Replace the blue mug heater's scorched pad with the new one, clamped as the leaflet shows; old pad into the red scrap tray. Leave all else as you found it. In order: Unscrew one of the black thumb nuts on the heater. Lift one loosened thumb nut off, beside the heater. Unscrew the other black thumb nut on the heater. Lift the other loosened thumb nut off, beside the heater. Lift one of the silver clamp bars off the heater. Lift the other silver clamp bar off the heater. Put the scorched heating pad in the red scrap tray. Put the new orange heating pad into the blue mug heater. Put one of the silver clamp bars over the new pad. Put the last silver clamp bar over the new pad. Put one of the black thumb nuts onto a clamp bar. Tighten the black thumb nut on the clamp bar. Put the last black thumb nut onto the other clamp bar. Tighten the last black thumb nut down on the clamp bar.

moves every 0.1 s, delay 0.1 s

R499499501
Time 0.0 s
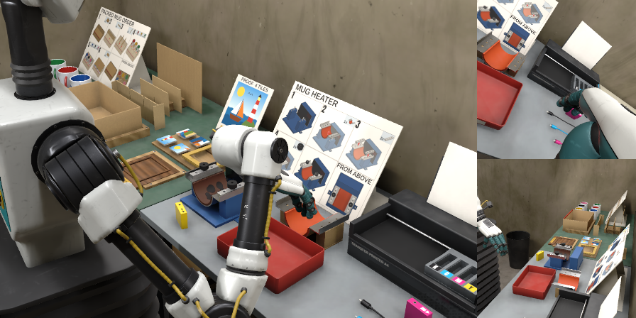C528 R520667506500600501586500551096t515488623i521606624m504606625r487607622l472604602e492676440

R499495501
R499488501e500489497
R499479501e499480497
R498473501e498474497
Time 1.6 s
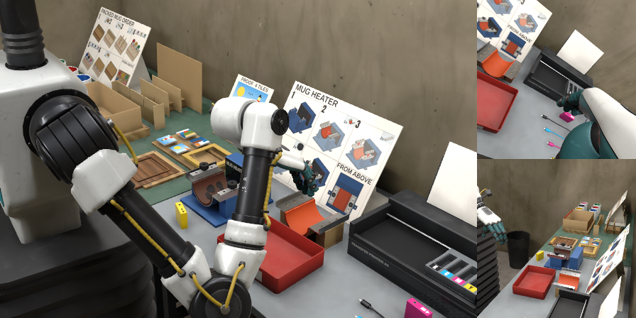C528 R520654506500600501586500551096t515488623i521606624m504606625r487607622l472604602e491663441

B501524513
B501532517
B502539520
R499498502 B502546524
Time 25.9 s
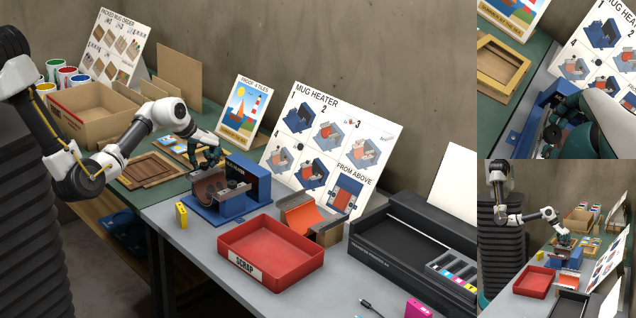C528 R476706632499600501589500546030t515525624i524570625m506569625r490540565l479538558e407675557

R499499501499560499500
R499499501499561499500l500500501
R499498501498561500500
R499497500498561500500t500501500m501500500
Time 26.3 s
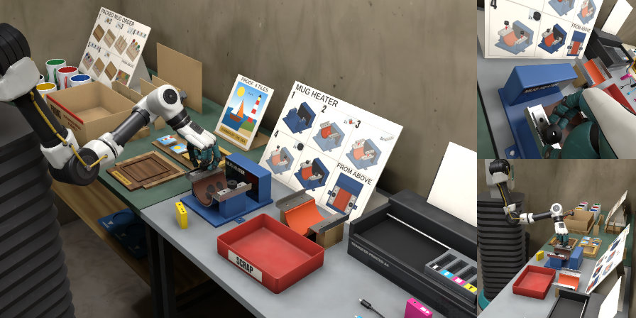C528 R476707632499600501594501465030t515525624i524570625m506569625r490540566l478538559e398678581

R500497500499560500500t501508499i499496500m501497500r500500499l501501499
R499497500499549499500t500502500i500499500m501500500r500501500l501501500
R499497499498527499500t501509498i500495499m500496499r500501498l500501499
R498497499499509500500t500501500i500499500m500499500r500500501l500500501
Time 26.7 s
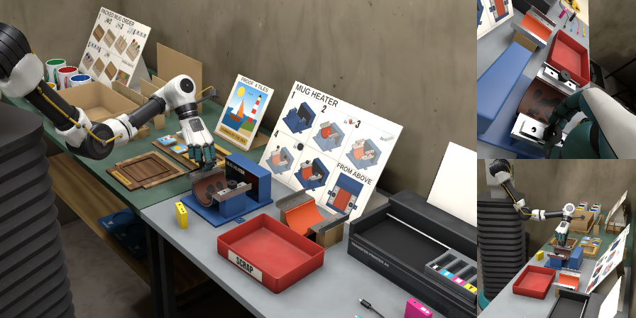C528 R476707633500600501546500411025t515528624i523568625m507568625r490540566l479539559e404670600

Rt501509498i499495499m499495499r500500498l500500499
Rt502516495i499492498m499493498r500500497l500500497
Rt502518494i499491497m500492497r500500497l501500497
R499498499500490500500t501519494i499490497r500500497l501501498
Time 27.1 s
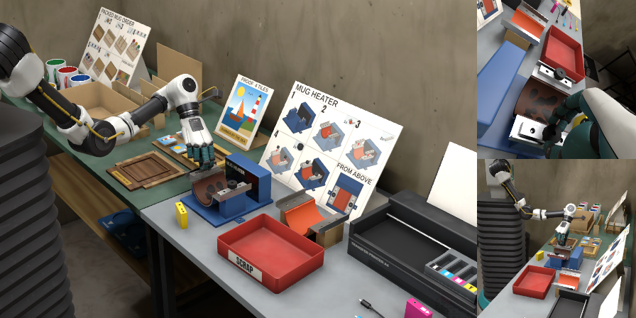C528 R476706632500600500543500410020t515530623i523566625m506564624r490541563l479540557e406669601

R500498499500468500500m500494498r500500497l501501498
R500498499500449500500l500500498
R499498499500441499500i499491498r500500497l500500498
R499498499500440499500t503518494l500500498
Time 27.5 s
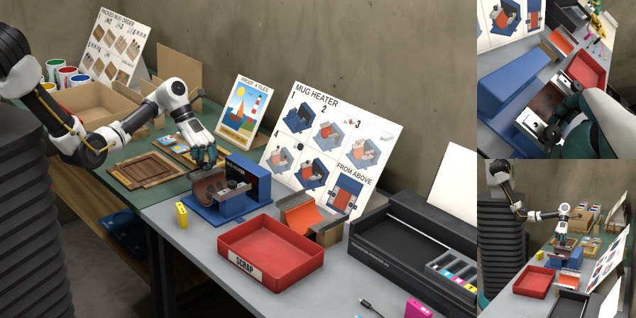C528 R476706632499600500580501440019t514531623i524565625m506564624r490540560l479540554e401674594

R500498500500440500500r500501497l500501498
R500498500501440500500
R500498501501439500500
R499498501501440500500t501519494r499501499l500501499
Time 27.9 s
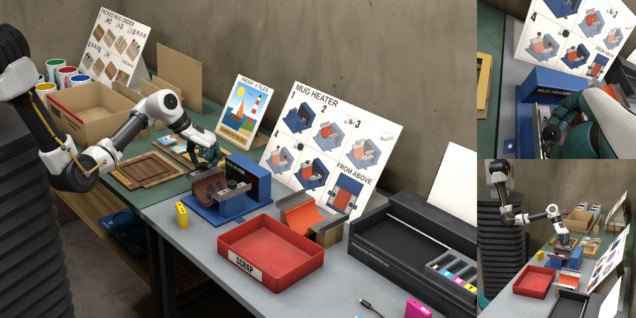C528 R476706632500600499598500519019t516531623i524565625m506563624r490541557l479541552e399679572

R499498501501443500500
R499498501501446501500
R499498502501449501500t501518494r500501499
R499498502501451501500
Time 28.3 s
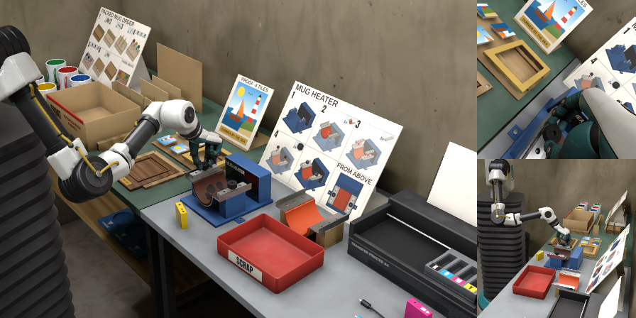C528 R476706632500600499556501583019t515531623i524566625m506564624r490542556l478542551e413670550

R498498502501452501500
R499498501500452501500
R499499501500452501500
R498499501500450501500
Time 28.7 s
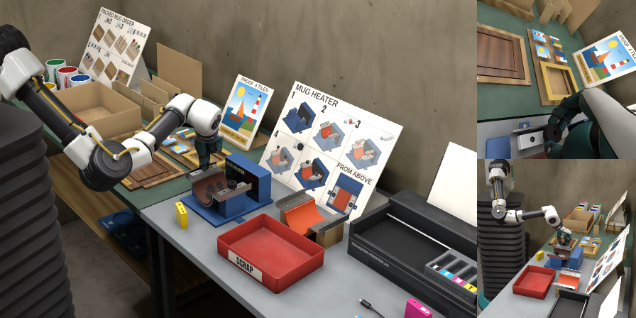C528 R476706632500600499492501600019t514531623i524565625m506564624r490543556l478542551e425661549

R498498501501448500500
R498499501500446500500
R498499501500446501500t503515495i499492497m500495498
R497498501499461501500t501506498i499496499m500498499
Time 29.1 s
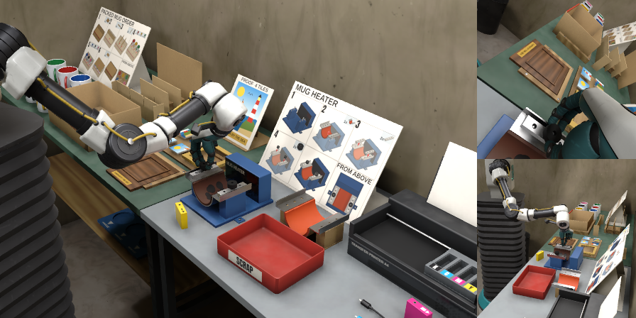C528 R476706632501600500428500569019t514531623i524565625m506564624r490543556l478542551e431658568

R497498501499482501500t500499500i500501500m500501500
R497498499t499500500
hold
hold
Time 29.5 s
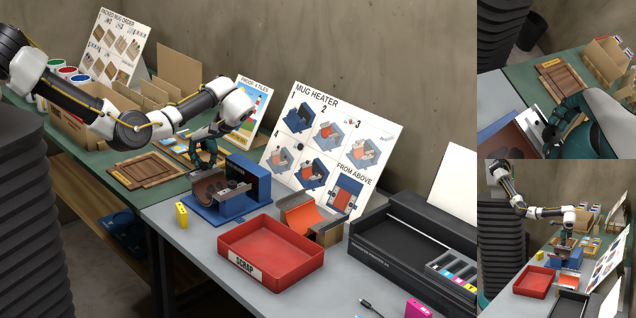C528 R476706632499600500413499549023t515528624i524566625m506565624r490543556l478542551e433655581

R498499500
hold
Rt500503499i500499500
R498498500500501499500t500500499i500502500m500503500
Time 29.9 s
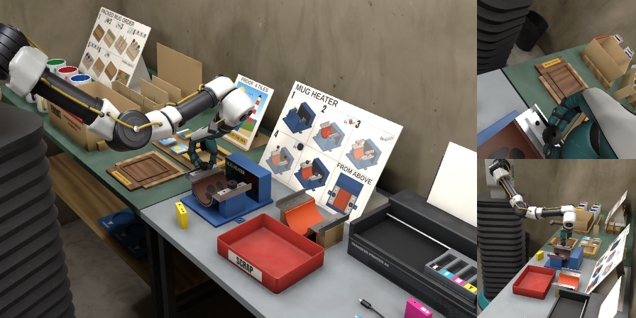C528 R476706632500600500413500549023t514528624i524566625m506565624r490543556l478542551e433655582

R499499500500518499500
R499499499500539499500m500502500
R499498498500551500500i500501500
R497497498501553500500t500501500
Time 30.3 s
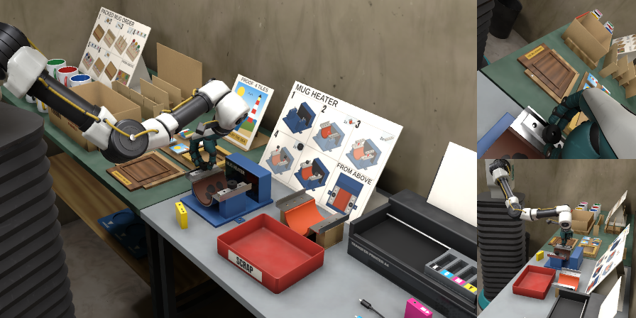C528 R476707632501600499434501575026t514527623i524568625m506568624r490543556l478542551e432658572

R497497500501552500500
R498498501501550500500t500498500i500501500r500499502l500499501
R499498501501549499500m500501500r500498502
R499498501501548499500t501498500r500498502
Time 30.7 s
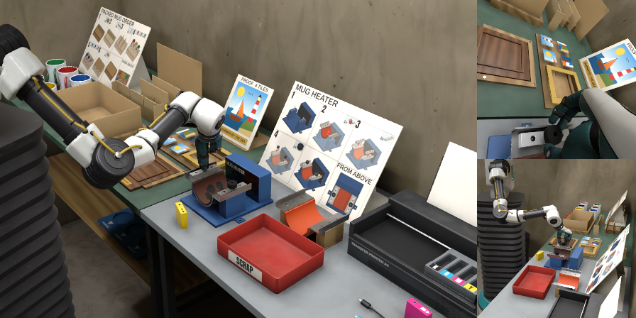C528 R476706632499600499499501600027t514526623i524569625m506568624r490542557l478541552e426660551

R499498501501548499500t501499501m500501501r500498503l500500502
R499499501500549499500t501499501m500501501r500500506l501499505
R499499501500552499500r500500505
R500498501500554499500r500500504
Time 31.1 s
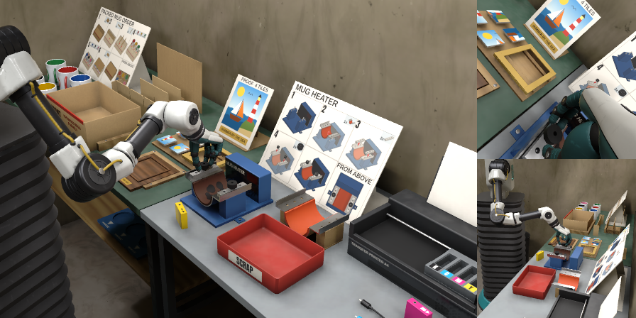C528 R475706632499600500562500578030t515525624i524569625m506569625r490540562l478540555e415668548

R500498501499558499500r500500502l500500502
R500499500499560500500m500501500r500500502l500500502
R499499501499560500500r500500502
R499499500498560499500
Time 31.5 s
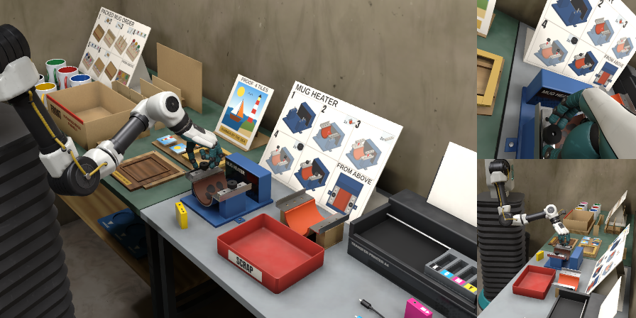C528 R476706632499600501599501510030t515524624i524569625m506570625r490540565l478540558e401678568

R499498501498560499500l500499501
R499498501498560500500t500501500
R499497500499560500500t501507499i500497500m500497499r500500499l501500500
R499497500499554500500t500501500i500501500m501500500r500501500l501500500
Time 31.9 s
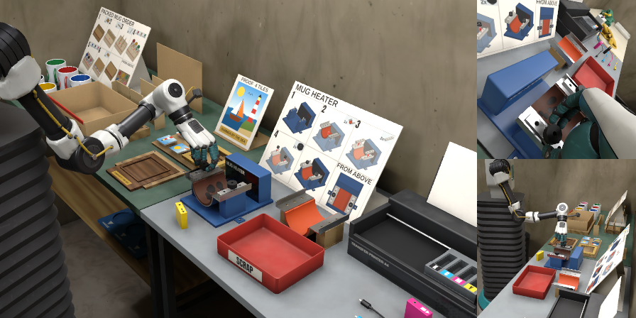C528 R476707632499600501574501433030t515525624i524569625m506570625r490540566l478539560e400675591

R499497499498533500500t501508498i499496499m500496499r500500499l501500499
R499497499t501515496i499493498m500493498r500500497l500500497
Rt502519494i499490498m499490497r500500497
Rr500500497l501500497
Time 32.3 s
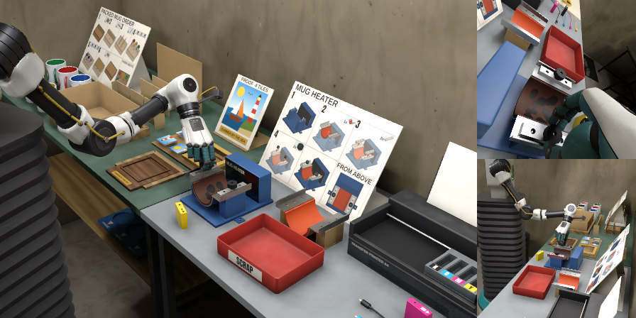C528 R476706633500600500543500410021t516530623i523566624m506566624r490540564l479539558e406669602

Rt501518495m500493498r500500497l501501498
R499497499500493500500i499492498l501501498
R499498499500472500500t501518494r500500497l500500498
R499498499501452500500r500500497l500500498
